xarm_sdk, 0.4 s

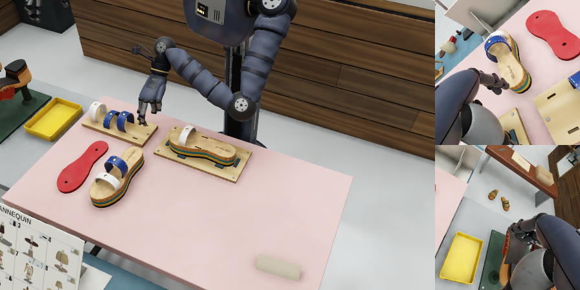R 469 -391 1204, 0 0 -100, 100 0 0, 96, tips 15 -12 123, 21 106 124, 4 106 125, -13 107 122, -28 104 102. L 439 -9 947, 0 1 -100, -98 -22 0, 95, tips 15 9 124, 24 -101 125, 7 -102 125, -10 -40 65, -21 -39 60. Base. Camera 1164 813 1919, -55 -41 -73, -60 80 1
right.set_servo_cartesian([469.3, -391.5, 1203.7, -180.0, 0.1, 89.9])
right.set_gripper_position(850)
right.move_thumb(14.9, -12.0, 123.1)
right.move_index(21.1, 105.6, 124.2)
right.move_middle(3.9, 106.3, 125.3)
right.move_ring(-12.5, 106.7, 121.6)
right.move_little(-28.2, 104.4, 102.2)
left.set_servo_cartesian([439.4, -9.3, 946.9, -180.0, 0.5, -77.3])
left.set_gripper_position(842)
left.move_thumb(15.1, 8.6, 124.2)
left.move_index(23.6, -101.5, 125.5)
left.move_middle(6.5, -101.6, 124.9)
left.move_ring(-9.7, -40.2, 65.3)
left.move_little(-21.4, -38.7, 60.0)
base.move(0.0, 0.0, 0.0)

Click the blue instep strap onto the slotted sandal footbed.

right.set_servo_cartesian([469.2, -391.2, 1203.6, -180.0, 0.0, 90.0])
left.set_servo_cartesian([464.1, -102.8, 913.3, -179.8, 0.1, -77.8])
left.set_gripper_position(834)
left.move_thumb(14.9, 8.3, 124.3)
left.move_index(23.7, -101.5, 125.4)
left.move_middle(6.6, -101.4, 124.9)
left.move_ring(-9.7, -40.2, 65.2)
left.move_little(-21.1, -38.4, 60.0)
base.move(0.1, 0.0, 0.0)
